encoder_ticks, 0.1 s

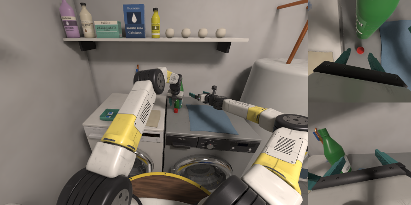R joints 52 77 72 82 8 -9 -89, 912 -233 154, 93 32 -20, 33 -94 0, 110. L joints -15 62 5 51 -17 50 8, 841 -61 74, 33 -9 -94, -27 -96 0, 64. Camera -44 9 579, 87 10 -48, 11 -99 0
2638,2930,2869,2983,2139,1948,1030,110,1880,2758,2102,2628,1858,2616,2135,64

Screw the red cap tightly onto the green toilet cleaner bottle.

2638,2930,2869,2982,2139,1948,1030,110,1879,2795,2100,2599,1858,2609,2135,64
